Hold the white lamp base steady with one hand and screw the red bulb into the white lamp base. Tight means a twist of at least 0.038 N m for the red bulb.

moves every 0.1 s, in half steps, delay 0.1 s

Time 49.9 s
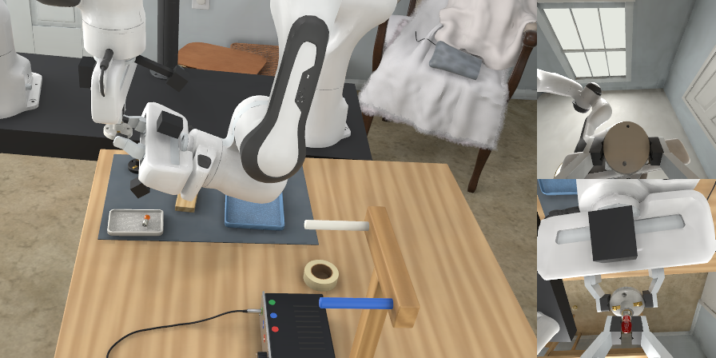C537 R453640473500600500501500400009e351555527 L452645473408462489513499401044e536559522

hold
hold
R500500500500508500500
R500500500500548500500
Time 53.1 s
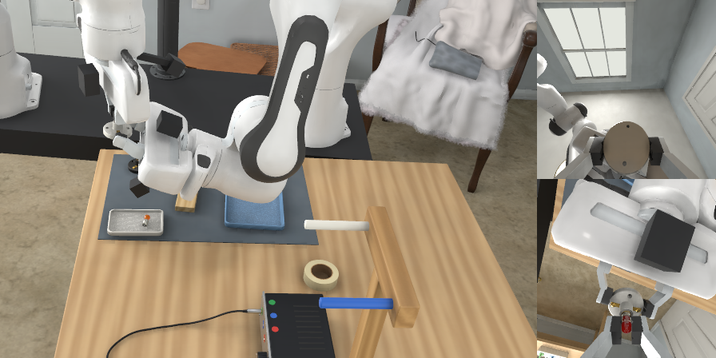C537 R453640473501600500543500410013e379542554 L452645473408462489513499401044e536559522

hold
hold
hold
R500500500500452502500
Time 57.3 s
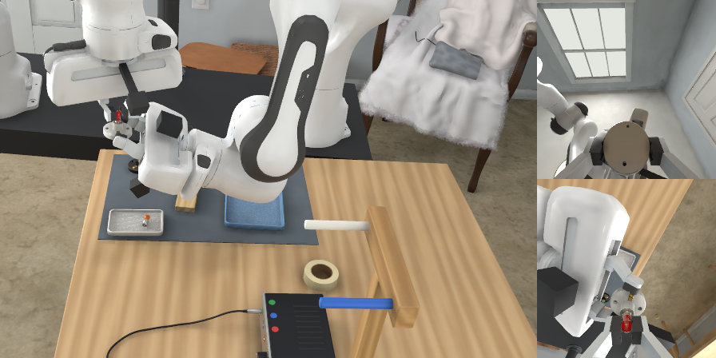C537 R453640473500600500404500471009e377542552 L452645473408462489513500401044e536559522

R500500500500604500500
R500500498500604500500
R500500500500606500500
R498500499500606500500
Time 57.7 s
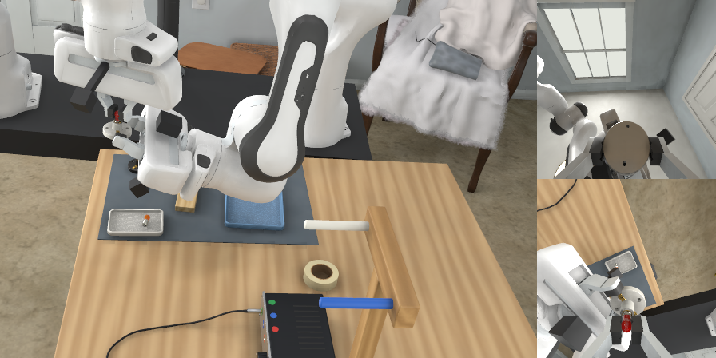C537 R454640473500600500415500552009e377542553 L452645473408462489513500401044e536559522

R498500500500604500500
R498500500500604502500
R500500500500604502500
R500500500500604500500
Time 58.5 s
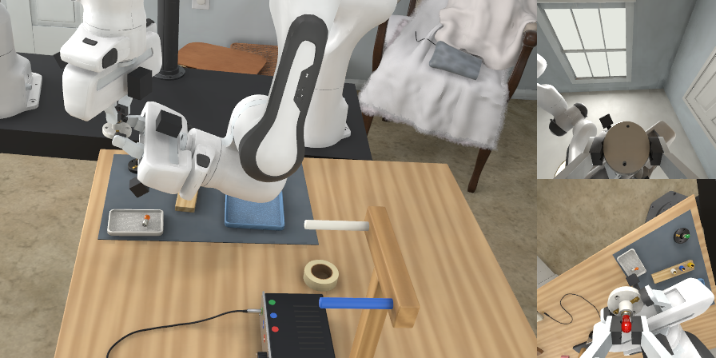C537 R453640473501600500561500580009e378542553 L452645473408462489512499401044e536559522

R500500502500604502500
R500500502502604501500
R500500500500604500500
R500500500500606500500
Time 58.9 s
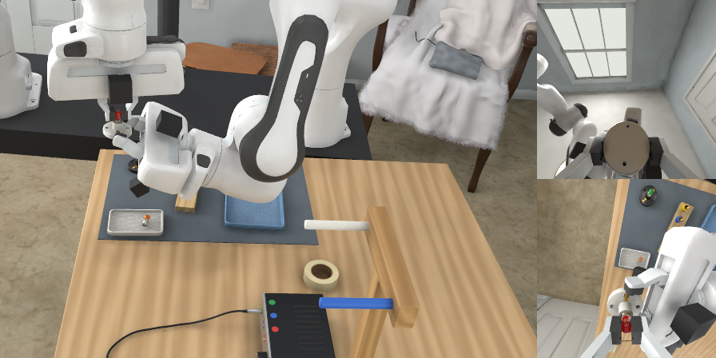C537 R453640473500600500600500509009e379542554 L452645473408462489512499401044e536559522

R500500500500606500500
R500500500500604500500
R498500500500604500500
R498498500500598500500
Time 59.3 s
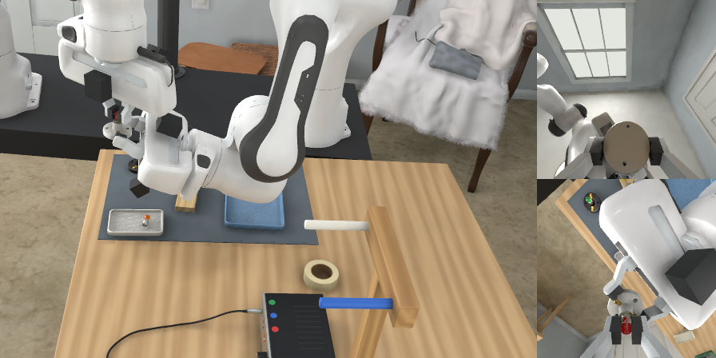C537 R453640473500600500574500432010e379542554 L452645473408462489512499401044e536559522

R500500500500560500500
hold
R500500500
hold
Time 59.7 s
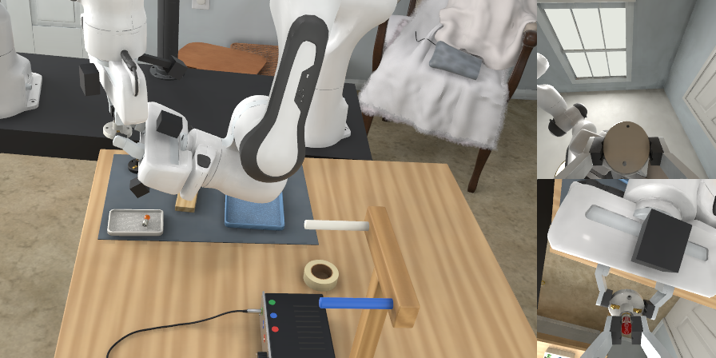C537 R453641473500600500544500410009e379542554 L452645473408462489512499401044e536559522

L500500500500500500521
R500498500500500500497
hold
hold
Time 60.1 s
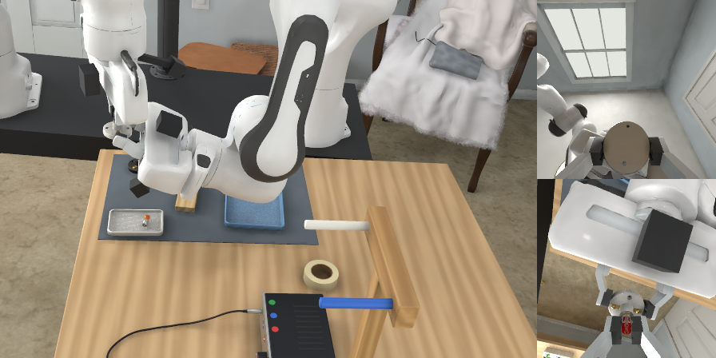C537 R453640473500600500544500410009e379542554 L452645473408462489512499401061e536559522

hold
L500500500
L502500500
L511502501
L526504504
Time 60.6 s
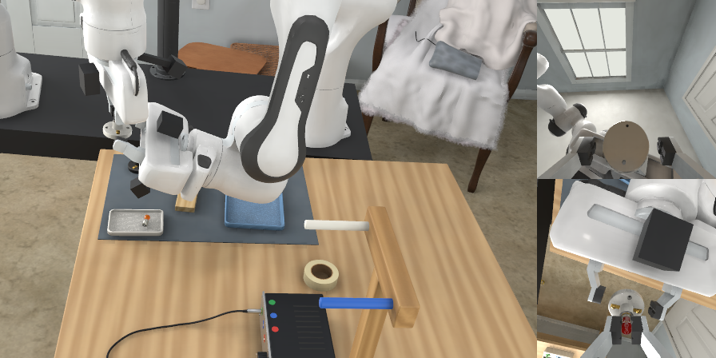C537 R453640473500600500544500410009e379542554 L453645473408462489512499401065e536559522

R501504504 L551506505
R502510508500498500500 L574508508
R505528521500492500500 L594504511
R509550537500486500500 L604498512500500500500
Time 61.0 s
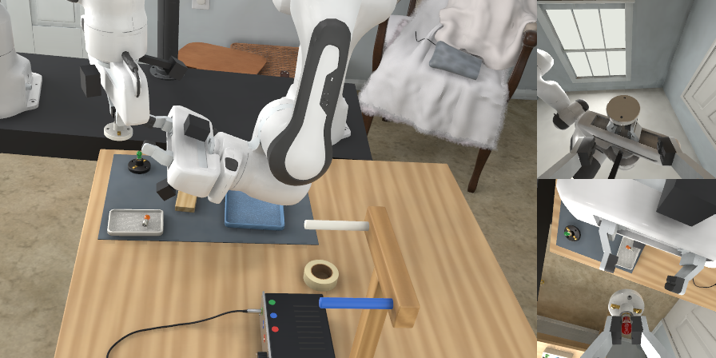C537 R454643475500600500547500412009e379542554 L468647475408463488513499401065e542557523

R514572554500480500500 L606494512
R516588564500474500500e506510476 L598494512
R517596568500474500500 L572494508
R516596564500476500500 L547496505
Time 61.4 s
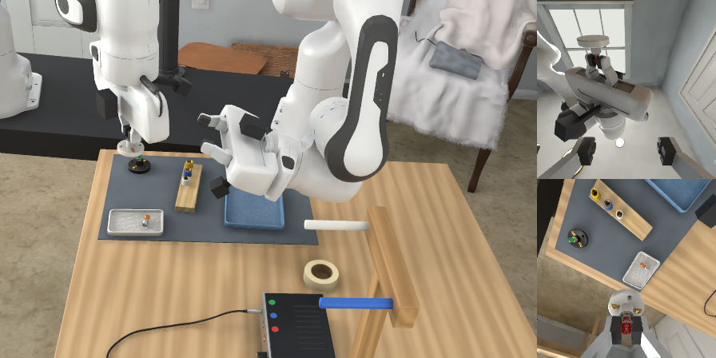C537 R457662488500600500562500421009e381544549 L489645477408463488513500401065e549555526

R513598552500480500500 L521498503
R510600539501486498500
R503590520501492498500e532536448 L500500498
R502572508e537532468
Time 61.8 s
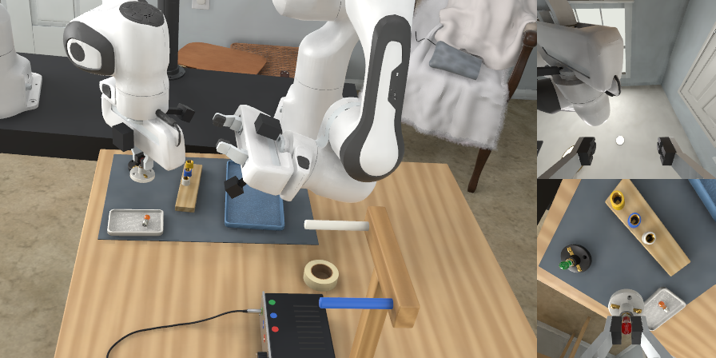C537 R459683497500600501570500429009e387551537 L492645478408463488513499401065e550555526

R502546501e531520484
R498526499e519512493 L500500500
R500512498e513504501
R500506500
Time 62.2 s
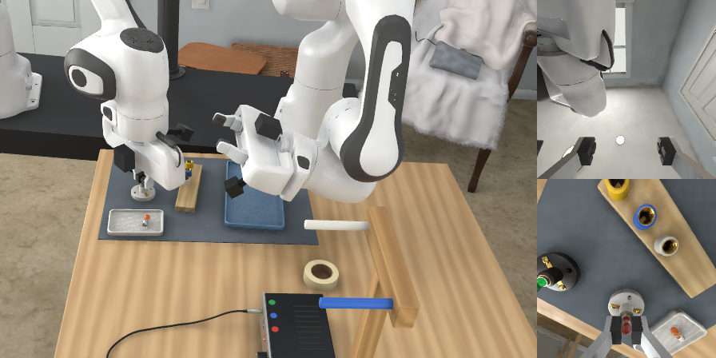C537 R459690497501600501570500429009e392554535 L492645478408462488513499401065e551555526

R500506502
hold
hold
hold
R500500500
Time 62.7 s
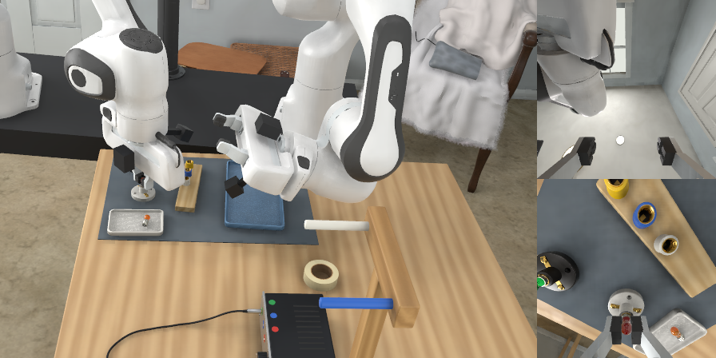C537 R459690497501600500570500429009e392554535 L492645478408462488513499401065e551555526

hold
hold
hold
hold
hold
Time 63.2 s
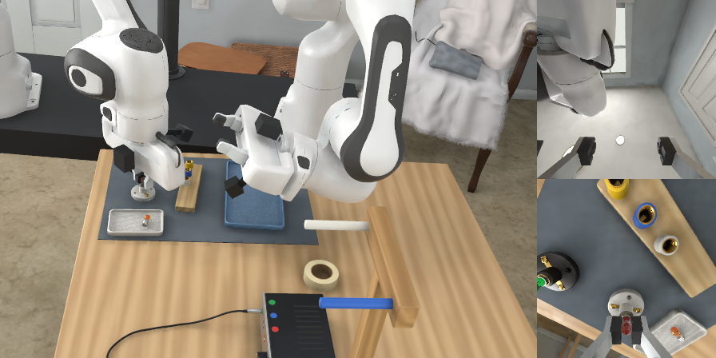C537 R459690497501600500570500429009e392554535 L492645478408462488513499401065e551555526

hold
hold
R500500500500500500526
hold
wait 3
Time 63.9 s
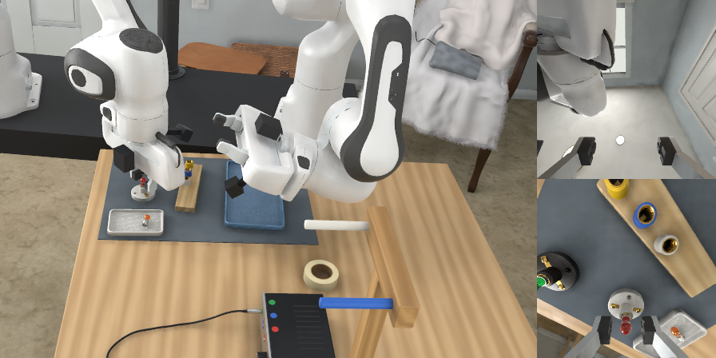C537 R459690497501600500570500429035e392554535 L492645478408462488513499401065e551555526

hold
R500498500
R500490500e503494514
R500476500e498484525
R494448501499496502500
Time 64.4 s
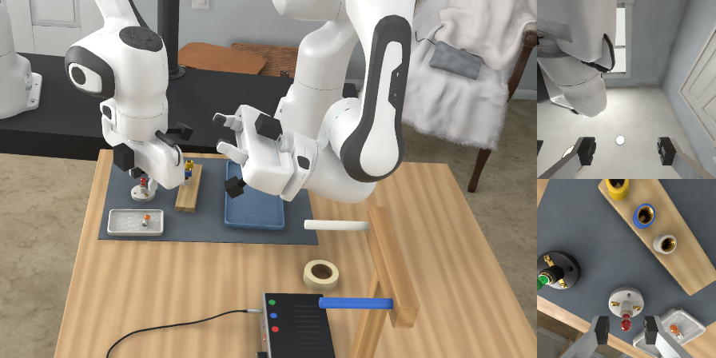C537 R459688497501600500570500429035e392552538 L492645478408462488513499401065e551555526

R485424500500492502500
R475408500500486500500
R469412500500484500500 L500500500
R473432499500486500500
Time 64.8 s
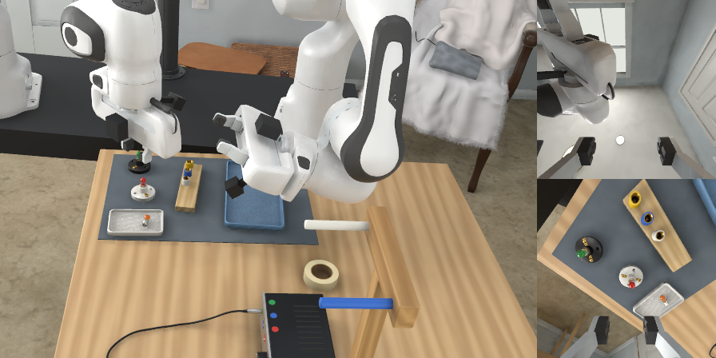C537 R454669497501600500577499436035e384543552 L492645478408462488513499401065e551555526

R481458499502490501500
R490480501
hold
hold
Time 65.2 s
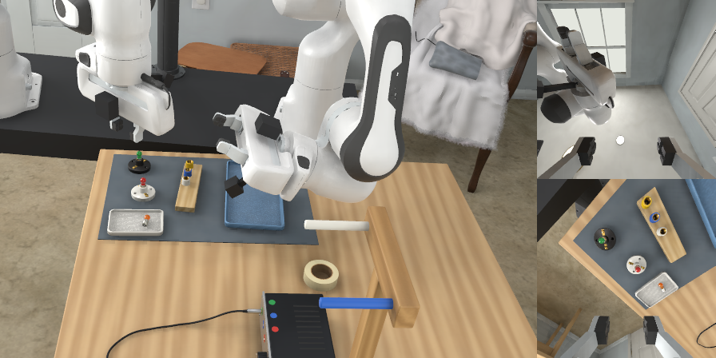C537 R452663497500600501580500440035e381541558 L492645478408462488513499401065e551555526

hold
hold
hold
hold
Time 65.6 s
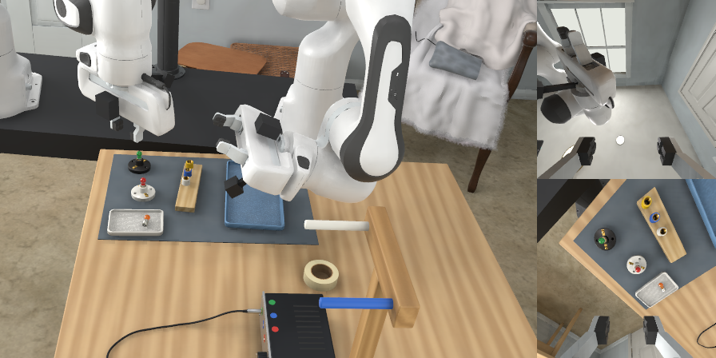C537 R452663497500600501580500439035e381541558 L492645478408462488513499401065e550555526

hold
hold
hold
hold
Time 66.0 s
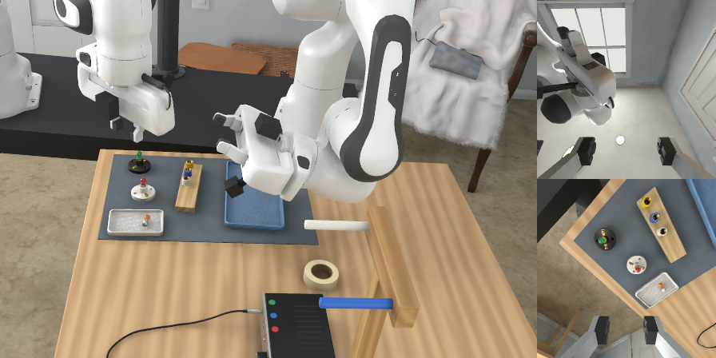C537 R452663497500600501580500439035e381541558 L492645478408462488513499401065e550555526

done
